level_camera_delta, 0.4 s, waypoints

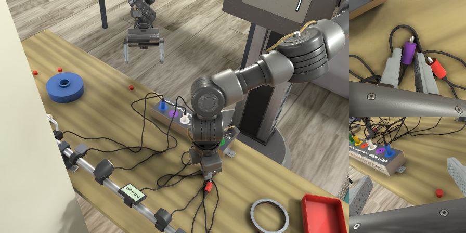R -74 718 914, 7 29 -95, -100 0 -8, 110. L 126 808 525, 10 99 3, 27 0 -96, 20. Base. Camera 826, 3 74 67, 100 -4 0

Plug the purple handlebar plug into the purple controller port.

R500500500 L500501500500500500480 B500500500
